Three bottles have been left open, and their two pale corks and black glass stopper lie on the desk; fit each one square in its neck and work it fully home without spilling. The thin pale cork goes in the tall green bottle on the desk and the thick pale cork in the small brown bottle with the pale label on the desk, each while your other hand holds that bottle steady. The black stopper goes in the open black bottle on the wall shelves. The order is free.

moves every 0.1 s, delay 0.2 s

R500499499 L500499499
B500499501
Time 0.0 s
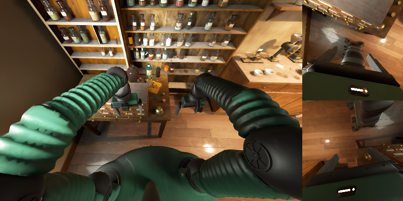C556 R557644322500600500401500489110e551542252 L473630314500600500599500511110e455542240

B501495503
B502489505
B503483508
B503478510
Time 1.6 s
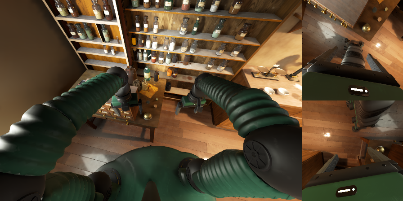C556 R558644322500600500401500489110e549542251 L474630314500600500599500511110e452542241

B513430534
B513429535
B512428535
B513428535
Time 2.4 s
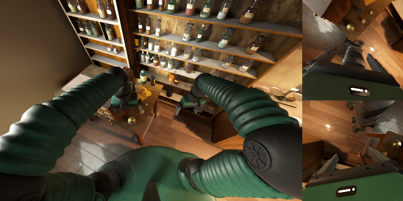C556 R557644322500600500401500489110e551542252 L473630314500600500599500511110e455542241

B512431533
B512434533
B512436532
B511438530
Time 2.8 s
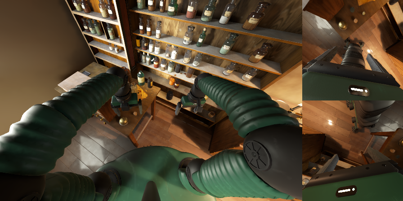C556 R557644322500600500401500489110e547542250 L473630314500600500599500511110e451542240

L498499499 B510441529
B509444527
B509447525
B508452523
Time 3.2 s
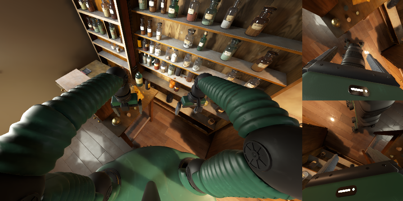C556 R557644322500600500401500489110e551542252 L473630314500600500599500511110e454542240

B507456521
B506461519
B506465517
B505470515
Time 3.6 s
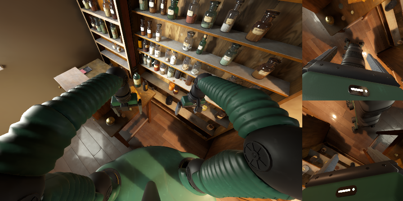C556 R556644322500600500401500489110e548542250 L473630314500600500599500511110e451542240

B504475512
B503481509
B502486507
B501491505
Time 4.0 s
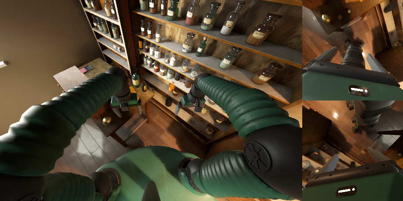C556 R556644322500600500401500489110e549542251 L472630314500600500599500511110e452542240

B501496502
B506497503
B516494508
B527489515
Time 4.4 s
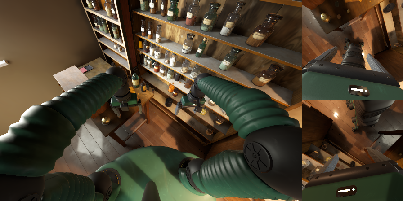C556 R556644322500600500401500489110e550542251 L472630314500600500599500511110e453542240

B537485520
B546481524
B553478528
B558477531
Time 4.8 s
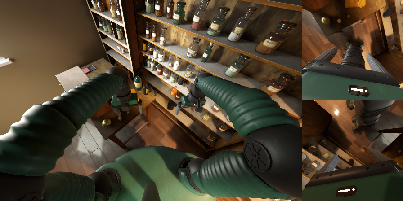C556 R558644323500600500401500489110e552542250 L474630314500600500599500511110e455542239

B560476532
B559477532
B557478530
B552480528
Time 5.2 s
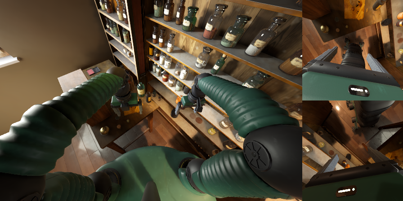C556 R557644322500600500401500489110e550542248 L473630314500600500599500511110e453542238

B545482524
B536485519
B526489514
B515494509
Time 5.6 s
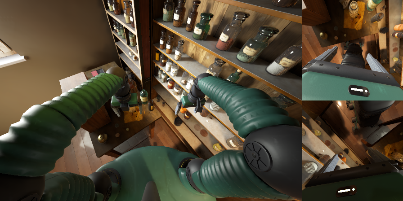C556 R557644322500600499401500489110e550542248 L473630313500600500599500511110e453542237

hold
hold
hold
hold
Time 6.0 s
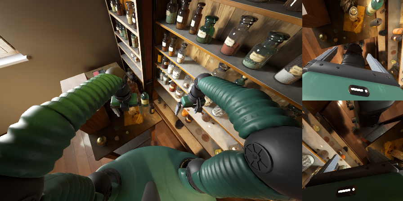C556 R556644321500600499401500489110e550542250 L473630313500600500599500511110e453542239

hold
R496500505500501500491 L497505501500501500460
R490500509499502501500 L492512499501503500460
R481501516497505503500 L487523497501507499460
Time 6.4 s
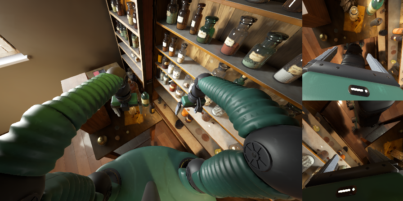C556 R557644322500600500401500489110e551542251 L473630314500600500599500511110e455542240

R473503523495510505500 L484534498502512499460
R467506529492517507500 L482545499503518499463
R464509531490521510500 L482551499504523498500
R464510530489524511500 L485553499505525498500
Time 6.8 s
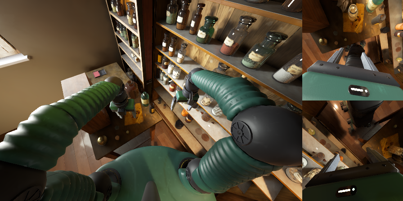C556 R548646331494600494400494500101e551544261 L468642314501600502600499498060e454542242

R464511529489525512500 L486553498505525498500
R465511529488525512500 L488553498505526498500
R465512530488525512500 L488554498505526498500
R465513531489526512500 L488554499505527498500
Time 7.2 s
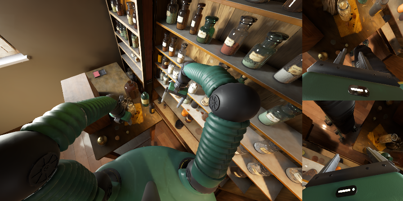C556 R535650342478596484406484531101e551551281 L462662313505600506594497467045e454544250

R465514531489526512500 L489553499505526498500
R466513530489526512500 L490551498505525498500
R466513531489525512500 L491547498505523498500
R466513532489526512500 L493537499504517498500
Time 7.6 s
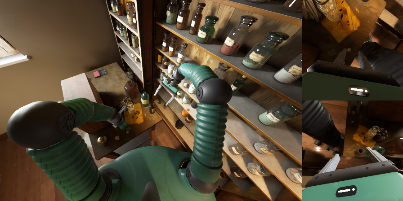C556 R521656354456588479427479565101e551563297 L457686313511599509575497434045e449550267

R466513532488526512500 L496526499503511499500
R466512532489526512500 L498513499502506500500
R467512532489526512500 L499504499
R470511532490525512500 L500500499
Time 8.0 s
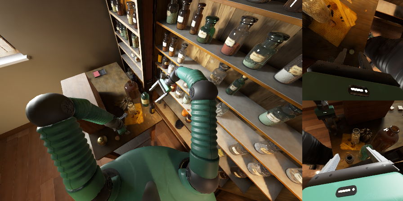C556 R505663369434574485463486592101e552576307 L455703312516598510555500416045e437561281

R473509529491522511500 L500499499500500500500
R478506524493517508500
R484504517496512505500
R491501509498507503500
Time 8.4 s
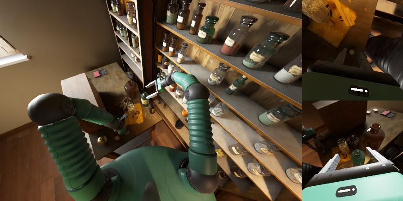C556 R493668382421561498496497600101e552587314 L454704312516598510554500416045e435562282

R497499503
hold
hold
hold
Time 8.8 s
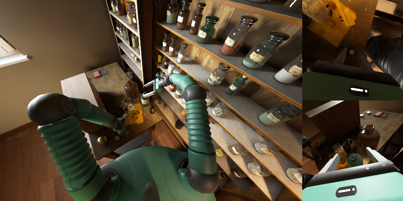C556 R489669386419558503504501600101e551590316 L454704313516598510554500416045e435562282

hold
hold
R500497498 L500498498
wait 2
L500498499
hold
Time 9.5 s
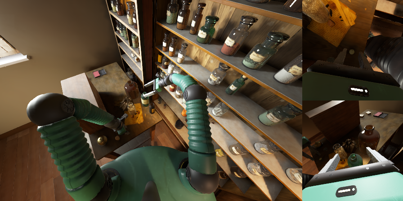C556 R489669386419558503504501600101e551590315 L454704312516598510554500416045e435562282

hold
R499505498 L500503499
R497514498 L500509499
R495527498501500499500 L500516500
R494536499 L500520499
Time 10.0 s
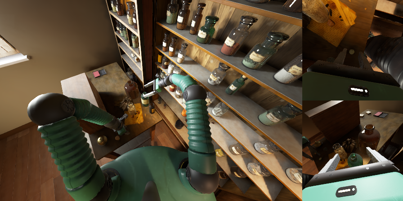C556 R489669386419558503504501600101e551590316 L454704312516598510554500416045e435563282

R494537499 L500518499
R495531499 L500513499
R498520498 L500507499
R500509498 L500502499
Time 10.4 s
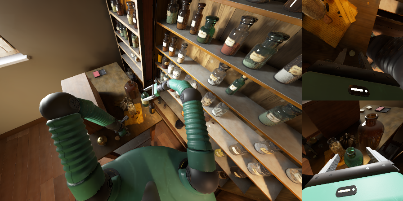C556 R487683386419559503504500600101e550599318 L454712312516598510554500416045e433569288

hold
R500499499
R500499499500500500469 L500499499500500500465
hold
